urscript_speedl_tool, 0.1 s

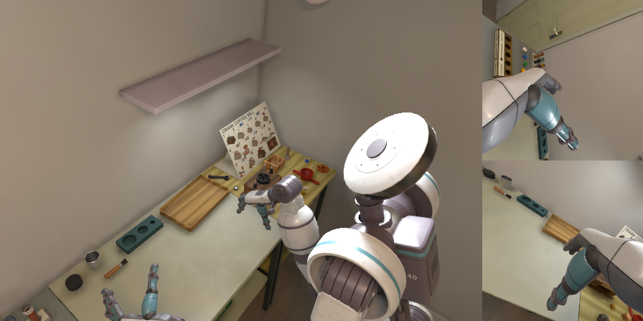R 96 1020 886, 0 100 0, -79 0 62, 119, tips 21 -14 152, 30 130 154, 6 130 155. L -266 828 475, -40 -11 91, 87 -36 34, 119, tips 21 13 152, 30 -130 154, 6 -130 154. Base. Camera 2001, 3 63 78, 100 -4 0

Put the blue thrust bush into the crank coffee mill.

speedl(in_tool([0.000, 0.000, 0.000, 0.00, 0.00, 0.00]), a=5) # right
rq_move(0) # right
set_thumb([0.000, 0.000, 0.000]) # right
set_index([0.000, 0.000, 0.000]) # right
set_middle([0.000, 0.000, 0.000]) # right
speedl(in_tool([0.000, 0.000, 0.000, 0.00, 0.00, 0.00]), a=5) # left
rq_move(0) # left
set_thumb([0.000, 0.000, 0.000]) # left
set_index([0.000, 0.000, 0.000]) # left
set_middle([0.000, 0.000, 0.000]) # left
set_base([0.002, -0.004, 0.00])
